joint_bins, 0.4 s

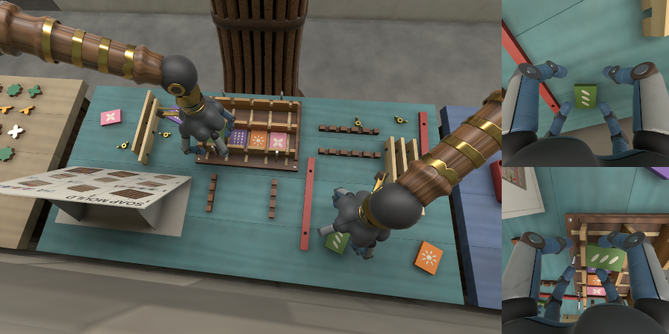R joints 33 88 -127 123 61 -57 -35, 491 -79 904, 6 8 -99, -70 71 1, 73, tips 0 -46 178, 48 -2 178, -2 47 178, -44 0 178. L joints 48 83 -119 87 83 -60 -23, 697 328 869, 0 0 -100, -40 92 0, 95, tips 0 57 179, 58 -1 178, 0 -57 179, -57 0 179. Torso joints 461. Base. Camera 804 115 1604, -32 -9 -94, -11 99 -6

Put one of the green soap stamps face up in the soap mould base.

127 118 121 119 119 131 127 92 128 128 128 128 128 128 128 128 128 128 128 128 128 128 128 128 128 128 128 123 128 128 128 128 128 128 128 128 128 128 128 128 128 128 128 128
